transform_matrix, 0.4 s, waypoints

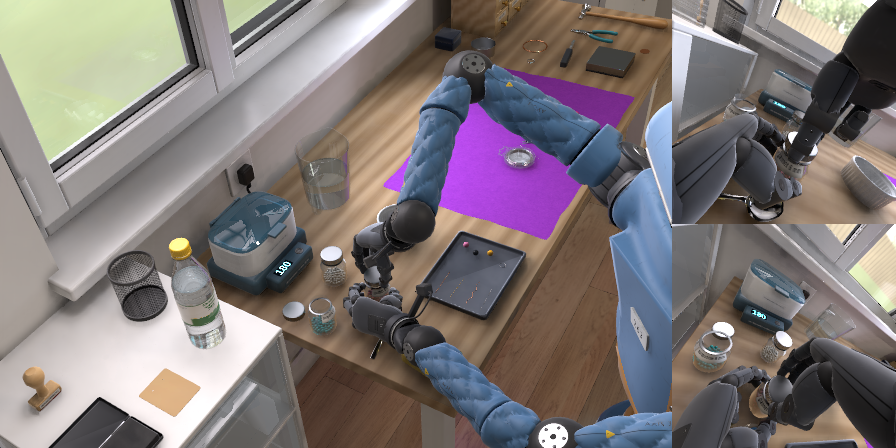R 552 -343 828, 0 0 -100, 36 -93 0, 35, tips 17 19 123, 26 72 125, 6 71 125, -13 41 58. L 554 -338 778, -31 -84 -44, -94 34 -1, 43, tips 18 -17 123, 26 -76 125, 6 -76 125, -14 -43 57. Camera 735 634 1847, -9 -74 -66, -97 21 -10
right matrix: 0.931 0.364 0.002 0.552 0.364 -0.931 0.003 -0.343 0.002 -0.002 -1.000 0.828; gripper: 0.035; thumb: 0.017 0.019 0.123; index: 0.026 0.072 0.125; middle: 0.006 0.071 0.125; ring: -0.013 0.041 0.058
left matrix: -0.157 -0.939 -0.307 0.554 -0.410 0.345 -0.844 -0.338 0.898 -0.006 -0.439 0.778; gripper: 0.043; thumb: 0.018 -0.017 0.123; index: 0.026 -0.076 0.125; middle: 0.006 -0.076 0.125; ring: -0.014 -0.043 0.057

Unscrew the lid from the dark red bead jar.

right matrix: 0.495 0.869 -0.003 0.551 0.869 -0.495 0.005 -0.343 0.002 -0.005 -1.000 0.829; gripper: 0.021; thumb: 0.019 0.046 0.116; index: 0.025 0.057 0.121; middle: 0.006 0.057 0.120
left matrix: -0.157 -0.940 -0.302 0.554 -0.412 0.340 -0.845 -0.338 0.898 -0.009 -0.440 0.779; gripper: 0.028; thumb: 0.026 -0.073 0.097; index: 0.025 -0.047 0.116; middle: 0.005 -0.049 0.115; ring: -0.013 -0.043 0.057
